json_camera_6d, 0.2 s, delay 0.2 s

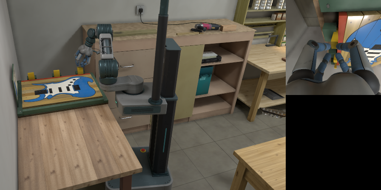R -485 -242 2032, -47 81 35, -34 20 -92, 29, tips 0 -25 157, 25 0 157, 0 23 158, -24 0 158. Base. Camera 1770, 6 -87 -49
{"arm": {"position": [-0.485, -0.242, 2.032], "rotation": [0.817, 0.549, -0.180, -0.336, 0.198, -0.921], "gripper": 0.029, "thumb": [0.000, -0.025, 0.157], "index": [0.025, 0.000, 0.157], "middle": [0.000, 0.023, 0.158], "ring": [-0.024, 0.000, 0.158]}, "base": [0.000, 0.000, 0.000]}

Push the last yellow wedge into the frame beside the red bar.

{"arm": {"position": [-0.487, -0.241, 2.032], "rotation": [0.857, 0.491, -0.155, -0.392, 0.428, -0.814], "gripper": 0.012, "thumb": [0.000, -0.017, 0.157], "index": [0.017, 0.000, 0.158], "middle": [0.000, 0.013, 0.158], "ring": [-0.016, 0.000, 0.158]}, "base": [0.000, 0.000, 0.000]}
